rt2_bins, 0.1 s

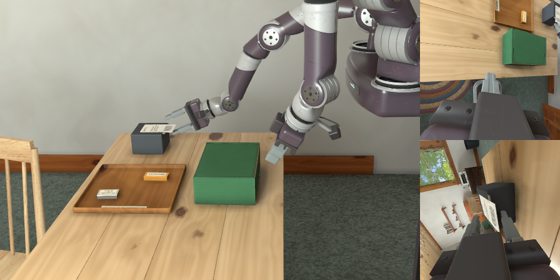R 703 -308 873, 92 -3 -38, -38 1 -92, 48. L 360 287 1003, 43 -36 -83, -20 -93 30, 0. Base. Camera 373 1487 1520, 10 -93 -36, -99 -9 -5

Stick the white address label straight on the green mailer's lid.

0 128 128 128 128 128 128 124 128 128 128 128 128 128 254 128 128 128
